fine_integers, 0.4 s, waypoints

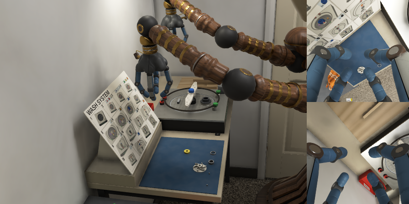R 748 -313 1167, 0 0 -100, 0 100 0, 67, tips 0 -43 179, 44 0 178, 0 44 178, -44 0 178. L 763 277 1133, 0 0 -100, 0 -100 0, 44, tips 0 32 179, 31 0 179, 0 -32 179, -31 0 179. Camera 507 1494 1679, 19 -88 -43, -98 -17 -10
74829,-31341,116686,-18,-31394,22,6715,0,-4320,17875,4354,3,17844,1,4355,17844,-4355,3,17844,76272,27688,113264,31394,-5,-43,4378,0,3160,17886,3146,4,17894,0,-3179,17891,-3139,4,17882

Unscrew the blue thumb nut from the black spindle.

74703,-34010,117879,1,-31411,-2,6767,0,-4343,17881,4392,3,17856,1,4393,17856,-4393,3,17856,75119,24700,113240,30893,-5691,14,4355,0,3138,17827,3141,4,17920,0,-3173,17917,-3177,4,17897
